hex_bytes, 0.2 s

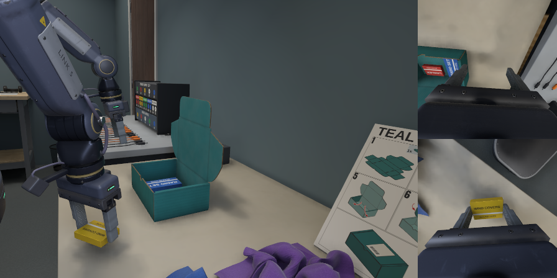R -210 303 472, 6 99 13, -92 0 40, 69. L -284 202 853, 15 98 8, -48 0 88, 91. Base. Camera 350, 1 23 97, 100 -4 0

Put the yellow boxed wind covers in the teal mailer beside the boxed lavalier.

7287F668A80F7FF8726588067FF7FB8008008002D1800800800
